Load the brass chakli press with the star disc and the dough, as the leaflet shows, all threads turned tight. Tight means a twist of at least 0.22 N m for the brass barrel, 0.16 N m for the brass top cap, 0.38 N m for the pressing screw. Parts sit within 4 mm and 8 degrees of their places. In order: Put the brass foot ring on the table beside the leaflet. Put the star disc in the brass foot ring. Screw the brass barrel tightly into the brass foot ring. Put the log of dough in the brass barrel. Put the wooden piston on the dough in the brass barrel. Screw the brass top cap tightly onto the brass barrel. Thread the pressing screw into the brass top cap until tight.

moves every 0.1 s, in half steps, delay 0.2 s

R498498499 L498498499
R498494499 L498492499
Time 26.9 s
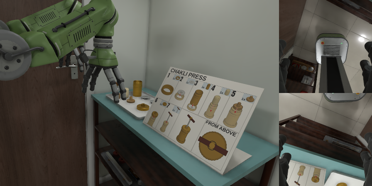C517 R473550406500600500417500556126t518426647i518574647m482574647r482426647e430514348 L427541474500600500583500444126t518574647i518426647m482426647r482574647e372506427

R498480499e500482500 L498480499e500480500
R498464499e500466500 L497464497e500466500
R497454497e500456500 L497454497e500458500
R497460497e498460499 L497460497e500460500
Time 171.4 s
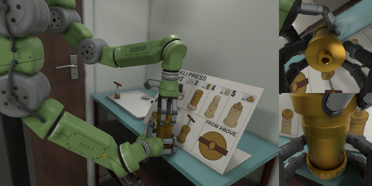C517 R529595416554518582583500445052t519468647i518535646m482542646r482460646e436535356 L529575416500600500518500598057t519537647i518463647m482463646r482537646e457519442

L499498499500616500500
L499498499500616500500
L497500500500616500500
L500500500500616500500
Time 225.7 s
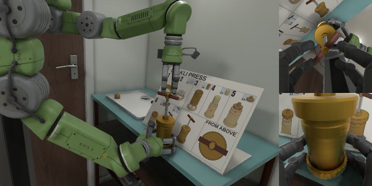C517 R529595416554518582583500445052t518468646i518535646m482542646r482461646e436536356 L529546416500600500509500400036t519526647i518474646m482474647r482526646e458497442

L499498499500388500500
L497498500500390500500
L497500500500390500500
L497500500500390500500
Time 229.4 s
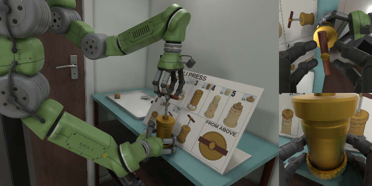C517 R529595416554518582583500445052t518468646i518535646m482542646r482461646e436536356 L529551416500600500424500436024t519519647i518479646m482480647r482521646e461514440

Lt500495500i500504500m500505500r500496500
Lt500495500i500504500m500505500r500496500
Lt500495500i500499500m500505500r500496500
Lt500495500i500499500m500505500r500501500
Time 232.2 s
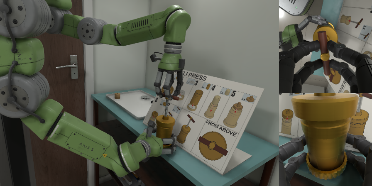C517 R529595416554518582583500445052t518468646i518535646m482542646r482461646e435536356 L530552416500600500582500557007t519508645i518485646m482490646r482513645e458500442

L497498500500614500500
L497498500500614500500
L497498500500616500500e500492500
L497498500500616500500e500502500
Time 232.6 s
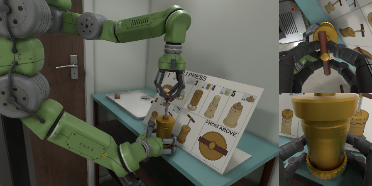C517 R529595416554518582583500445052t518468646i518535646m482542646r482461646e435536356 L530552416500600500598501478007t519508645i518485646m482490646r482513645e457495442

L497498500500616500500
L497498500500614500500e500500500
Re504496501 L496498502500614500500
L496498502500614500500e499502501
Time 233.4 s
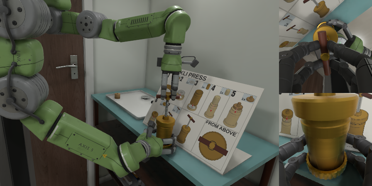C517 R529595416554518582583500445052t518468646i518535646m482542646r482461646e435536356 L529552416500600501469501405007t519508645i518485646m482490646r482513645e457495442

L499498501500546500500
hold
hold
Lt499477487i501534481m500533479r501468482
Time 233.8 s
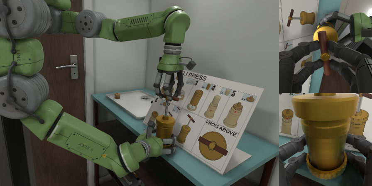C517 R529595416554518582583500445052t518468646i518535646m482542646r482461646e435536356 L529553416500600500426500433007t519508645i518485646m482490646r482513645e457495442

Lt500492496i500513495m500513494r500488495
Lt500501500i500499500m500500501r500500501
Lt500501500m500499500r500501500
Lt500501500i500498500m500498500r500501500
Lt500501499i500498500m500498499r500501499
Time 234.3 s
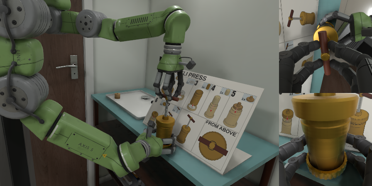C517 R529595416554518582583500445052t518468646i518535646m482542646r482461646e435536356 L529552416500600501426501433012t519511646i518483646m482488647r482516646e457495442

Lt500507500i500495500m500493500r500504500
Lt500513500i500492500m500490500r500510500
Lt500510500i500494500
Lt500505500i500498500m500494500r500504500
L497496500i500501500r500499500
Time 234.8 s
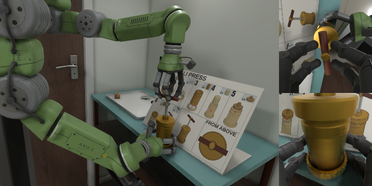C517 R529595416554518582583500445052t518468646i518535646m482542646r482461646e435536356 L530552416500600501426501433027t519520646i518477646m482481646r482522646e457495442

L497484500500490500500
L497470500500472500500
L497470500500440500500
L497480500500412500500
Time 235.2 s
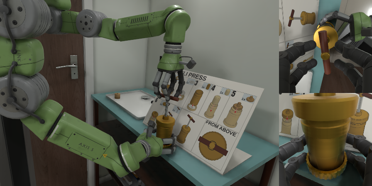C517 R529595416554518582583500445052t518468646i518535646m482542646r482461646e435536356 L530550416500600501430501429030t519523646i518477646m482477646r482524646e457494442

L497490500500398500500
L497496500500394500500
L497498500500394500500
L497500500500394500500
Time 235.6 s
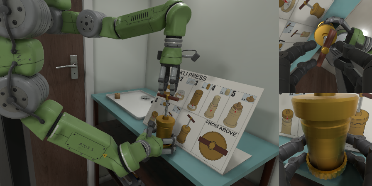C517 R529595416554518582583500445052t518468646i518535646m482542646r482461646e435536356 L529547416500600501486501401030t519523646i518477646m482477646r482523646e458496442

L499500501500394500500
L497500500500394500500
L499498499500394500500
L499498499500394500500
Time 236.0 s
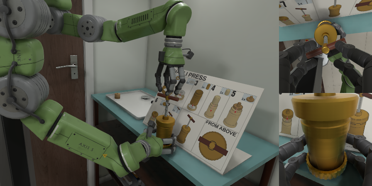C517 R529595416554518582583500445052t518468646i518535646m482542646r482461646e435536356 L529547416499600500559500419030t519523646i518477646m482477646r482523646e458500441

L497500500500392500500
L499500501500392500500
L499498501500394500500
L497498500500394500500
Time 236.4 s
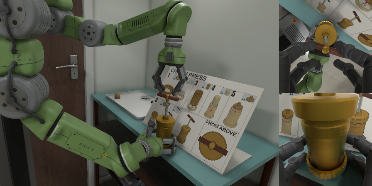C517 R529595416554518582583500445052t518468646i518535646m482542646r482461646e435536356 L529547416500600500599500484030t519523646i518477646m482477646r482523646e459504441

L497498500500394500500e504506498
L497502500500400500500
L497514500500430500500
L497524500500464500500
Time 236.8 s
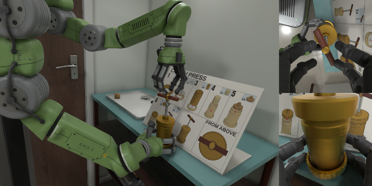C517 R529595416554518582583500445052t518468646i518535646m482542646r482461646e436536356 L529547416500600500582500558030t519523646i518477646m482477646r482523646e460507441

L499524499500486500500
L500520500
hold
L497502500
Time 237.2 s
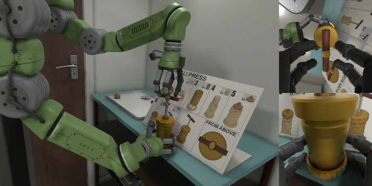C517 R529595416554518582583500445052t518468646i518535646m482542646r482461646e435536356 L529551416500600500564500577030t519523646i518477646m482477646r482523646e460511441

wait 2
Lt500498500i500502500m500502500r500498500
Lt500496500i500504500m500504500r500496500
Lm500504500
Lt500496500i500504500m500504500r500496500
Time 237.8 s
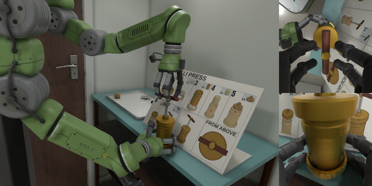C517 R529595416554518582583500445052t518468646i518535646m482542646r482461646e435536356 L529552416500600500564500577026t519521646i518479646m482478646r482522646e460511441

Lt500496500i500504500m500504500r500496500
Lt500496500i500504500m500504500r500496500
Lt500496500i500504500m500504500r500496500
Lt500496500i500504500m500504500r500496500
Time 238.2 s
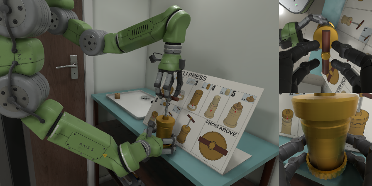C517 R529595416554518582583500445052t518468646i518535646m482542646r482461646e436536356 L529552416500600500564500576016t519516646i518483646m482483646r482517646e460511441

Lt500496500i500504500m500504500r500496500
L497500500t500501500i500504500m500505500r500496500
Li500499500m500502500r500501500
Lt500488495i500516493m500516493r500483493
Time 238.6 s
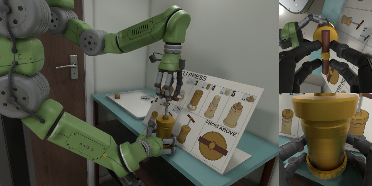C517 R529595416554518582584500445052t518468646i518535646m482542646r482461646e436536356 L530552416500600500564500576012t519514647i518487647m482487647r482514647e460511441

Lt500475488i500532481m500532481r500467481
Lt500468481i500542470m500542469r500457469
L497498500500508500500r500458470
L497498500500546500500r500459471
L497498500500590500500
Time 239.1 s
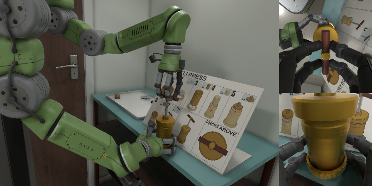C517 R529595416554518582584500445052t518468646i518535646m482542646r482461646e435536356 L530553416500600500565500576007t519511646i518488645m482489646r482512645e459511441

L497498500500614500500
L497498500500618500500
L496498502500618500500
L496498502499618499500
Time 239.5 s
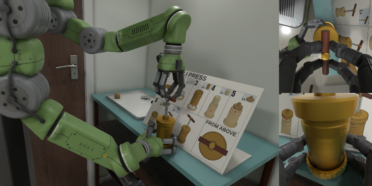C517 R529595416554518582583500445052t518468646i518535646m482542646r482461646e435536356 L530553416499600500598501522006t519511645i518488645m482489646r482512646e459507441

L497498500499618499500
L499498501500612500500
L499498501500588500500
L499498501499564499500
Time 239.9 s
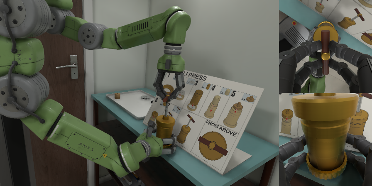C517 R529595416554518582583500445052t518468646i518535646m482542646r482461646e435536356 L529553416499600500581501441006t519511645i518488645m482489646r482512646e458504441

L499498501499552499500
L499498501500548500500
L499498501500546500500
L499498501500546500500
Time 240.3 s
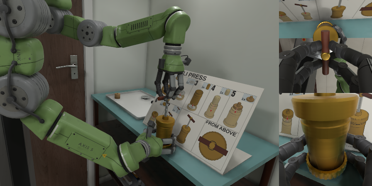C517 R529595416554518582583500445052t518468646i518535646m482542646r482461646e435536356 L529553416500600500545500411006t519511645i518488645m482489646r482512646e458502442

L499498501500548500500
L499498501500546500500
L499498501499528499500
L499498501499510499500
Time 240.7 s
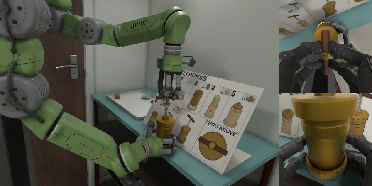C517 R529595416554518582583500445052t518468646i518535646m482542646r482461646e435536356 L529553416500600501512501401006t519511645i518488645m482489646r482512646e457501442

hold
hold
L500498500500508500500
L499498501500518500500
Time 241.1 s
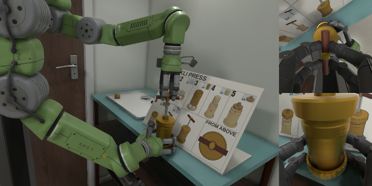C517 R529595416554518582583500445052t518468646i518535646m482542646r482461646e435536356 L529553416500600500503500400006t519511645i518488645m482489646r482512646e457501442

L497498500500530500500
L497498500500540500500
L499498501500546500500e500486500
L499498501500548500500
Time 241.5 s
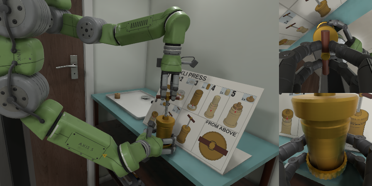C517 R529595416554518582583500445052t518468646i518535646m482542646r482461646e435536356 L529553416500600500488500401006t519511645i518488645m482489646r482512646e457500442

L499498499500548500500
L499498499500548500500
L497498500500548500500
L499498501500546500500
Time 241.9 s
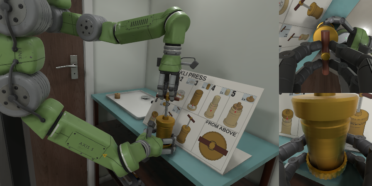C517 R529595416554518582583500445052t518468646i518535646m482542646r482461646e436535356 L529553416500600500454500411006t519511645i518488645m482489646r482512646e457497442

L499498499500530500500
L499498499
hold
hold
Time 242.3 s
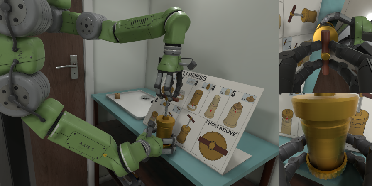C517 R529595416554518582583500445052t518468646i518535646m482542646r482461646e436535356 L529553416500600500433500426006t519511645i518488645m482489646r482512646e457496442

Lt500484492i500524488m500523488r500477488
Lt500499500i500501500m500501500r500499500
Lt500501500i500499500m500499500r500501500
Lt500501500i500499500m500499500r500501500
Lt500501499i500499499m500499499r500501499
Lt500502499i500498499m500498499r500502499
Lt500509500i500492500m500491500r500508500
Li500491501m500490501
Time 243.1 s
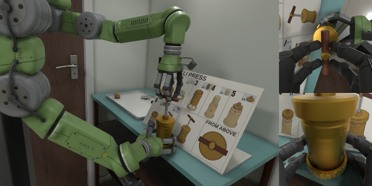C517 R529595416554518582583500445052t518468646i518535646m482542646r482461646e436535356 L529553416500600500433500426012t519514646i518485646m482486646r482515646e457496442

Li500494501m500493501r500506501
hold
L497490500500494500500
L497476500500482500500t499501501
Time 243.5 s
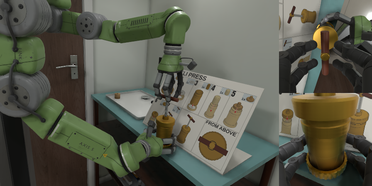C517 R529595416554518582583500445052t518468646i518535646m482542646r482461646e436535356 L529553416500600500433500426029t519522646i518477646m482477646r482522646e457496442

L499470501500458500500
L499476501500426500500
L497484500500404500500
L497494500500398500500
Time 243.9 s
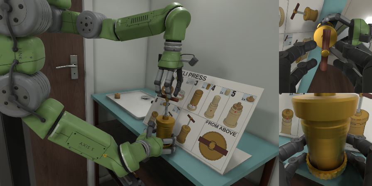C517 R529595416554518582583500445052t518468646i518535646m482542646r482461646e436535356 L529549416500600500451500413030t518523647i518477646m482477647r482522646e457496442

L497498500500398500500
L497500500500398500500
L497500500500398500500
L499498499500398500500
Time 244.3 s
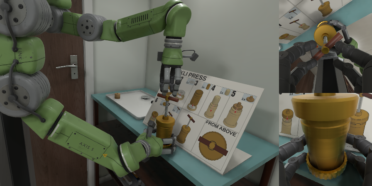C517 R529595416554518582583500445052t518468646i518535646m482542646r482461646e436535356 L529548416500600500522500403030t518523647i518477646m482477647r482523646e458499442

L500498500500396500500
L497498500500396500500
L497500500500396500500
L497500500500398500500
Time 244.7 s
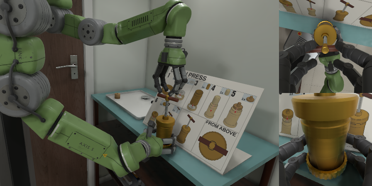C517 R529595416554518582583500445052t518468646i518535646m482542646r482461646e436535356 L530548416500600500583500444030t518523647i518477646m482477647r482523646e459503441

L497500500501398501500
L497498500501396501500
L500498500500396500500
Re503502500 L499500501500398500500e503504500
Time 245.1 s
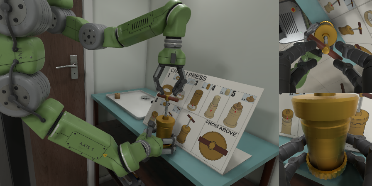C517 R529595416554518582583500445052t518468646i518535646m482542646r482461646e436535356 L529548416500600500599500515030t518523647i518477646m482477647r482523646e460507441

L497506500500416500500
L497520500500448500500
L499524499500476500500
L497524500500492500500
